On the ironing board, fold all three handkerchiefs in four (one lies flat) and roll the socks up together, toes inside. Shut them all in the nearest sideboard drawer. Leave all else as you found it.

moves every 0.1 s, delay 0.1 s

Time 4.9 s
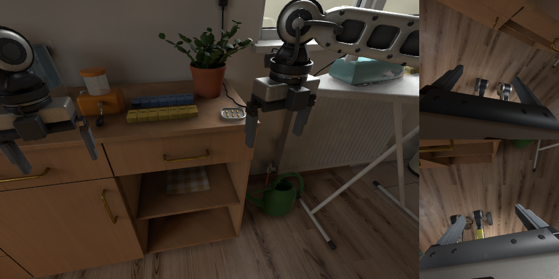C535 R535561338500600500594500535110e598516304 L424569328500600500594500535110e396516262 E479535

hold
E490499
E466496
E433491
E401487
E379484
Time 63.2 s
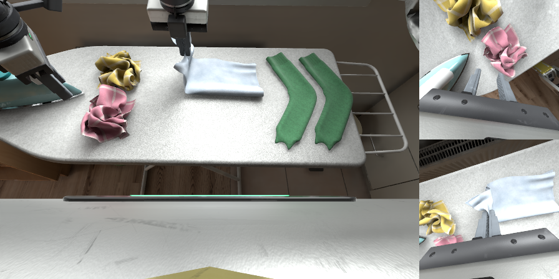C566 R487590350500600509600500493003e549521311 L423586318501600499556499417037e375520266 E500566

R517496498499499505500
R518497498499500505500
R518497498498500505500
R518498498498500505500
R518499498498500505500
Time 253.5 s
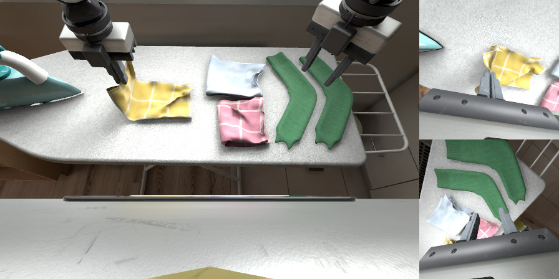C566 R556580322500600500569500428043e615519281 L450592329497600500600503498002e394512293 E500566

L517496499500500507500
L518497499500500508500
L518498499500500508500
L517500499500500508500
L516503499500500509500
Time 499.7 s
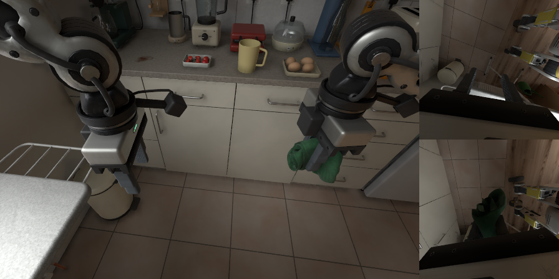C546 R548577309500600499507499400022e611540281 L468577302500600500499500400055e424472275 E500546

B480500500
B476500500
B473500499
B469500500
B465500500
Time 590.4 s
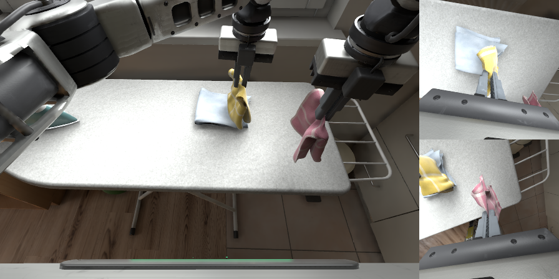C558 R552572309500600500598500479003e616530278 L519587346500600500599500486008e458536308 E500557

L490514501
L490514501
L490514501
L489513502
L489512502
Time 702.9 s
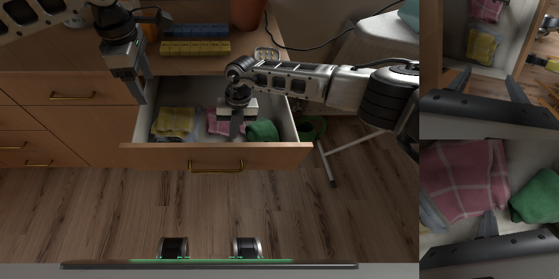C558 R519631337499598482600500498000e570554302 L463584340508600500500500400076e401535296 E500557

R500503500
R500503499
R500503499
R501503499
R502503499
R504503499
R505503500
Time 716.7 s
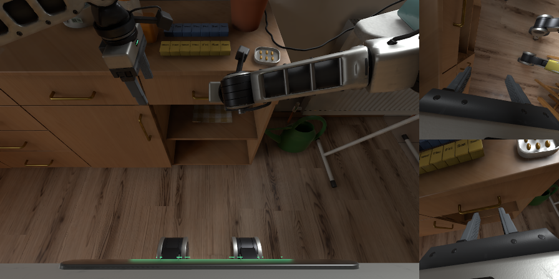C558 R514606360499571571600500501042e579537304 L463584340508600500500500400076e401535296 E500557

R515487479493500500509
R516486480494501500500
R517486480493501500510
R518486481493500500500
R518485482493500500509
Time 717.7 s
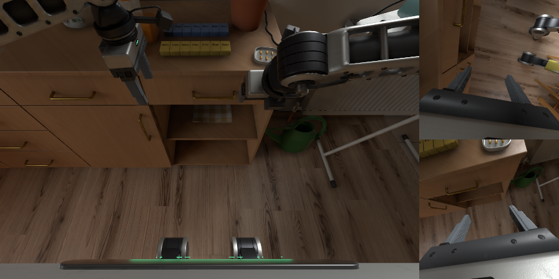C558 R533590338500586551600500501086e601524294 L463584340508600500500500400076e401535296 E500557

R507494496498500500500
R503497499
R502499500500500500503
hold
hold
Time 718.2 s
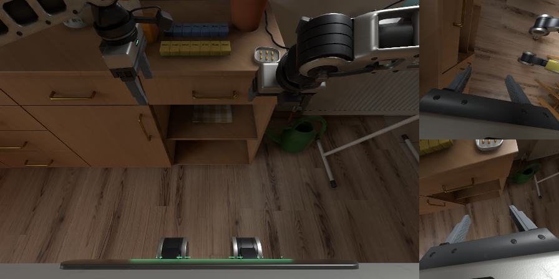C558 R537586335500588547600500501086e605522290 L463584340508600500500500400076e401535296 E500557

hold
R499500500500501500503
R499500500500501500503
hold
hold
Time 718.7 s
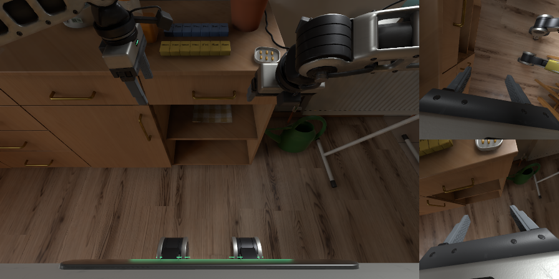C558 R537586335500588547600500500089e604522290 L463584340508600500500500400076e401535296 E500557

hold
hold
hold
hold
hold
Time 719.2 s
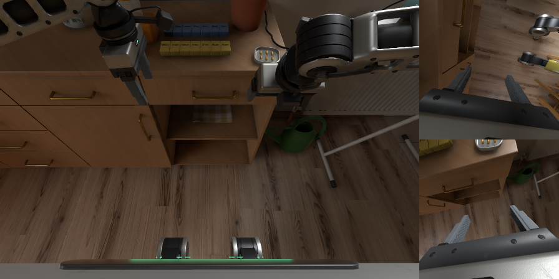C558 R537586335500588547600500500089e604522290 L463584340508600500500500400076e401535296 E500557

hold
hold
hold
hold
hold
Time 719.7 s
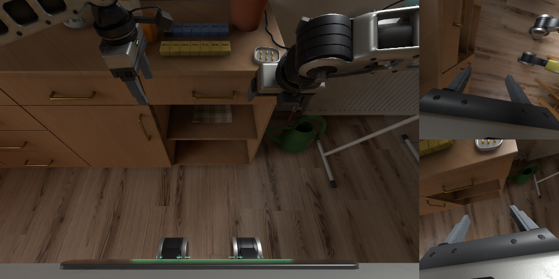C558 R537586335500588547600500500089e604522290 L463584340508600500500500400076e401535296 E500557

done
